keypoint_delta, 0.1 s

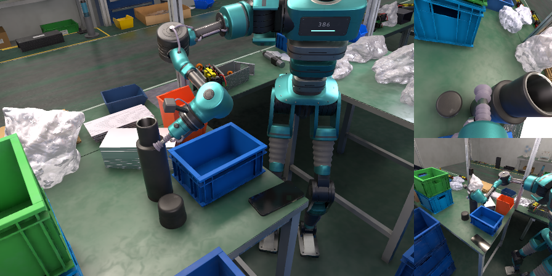R -150 472 630, -80 55 -23, -54 -49 68, 40. Camera 1447, -3 58 81, 100 5 0

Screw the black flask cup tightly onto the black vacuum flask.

R468487468560558539543566529
